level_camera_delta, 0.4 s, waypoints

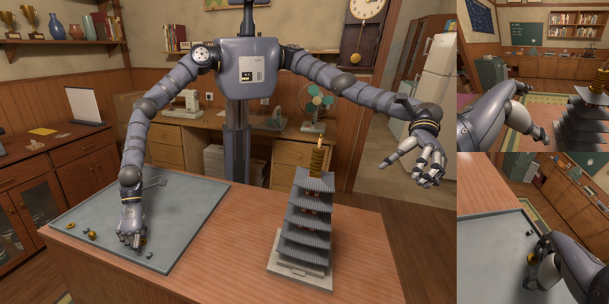R -286 576 539, 7 100 1, 12 0 -99, 23, tips 16 21 106, 17 73 108, 7 44 75, -10 40 66, -22 40 59. L 419 286 490, -67 71 -21, -1 28 96, 96, tips 15 12 123, 21 -106 124, 4 -106 125, -13 -107 122, -28 -104 102. Base. Camera 580, -1 42 91, 100 1 0

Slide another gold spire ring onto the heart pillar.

R500504500500500500499t500500501i500500500m500500500r501500500l501499500 L500501500500500500500 B500500500
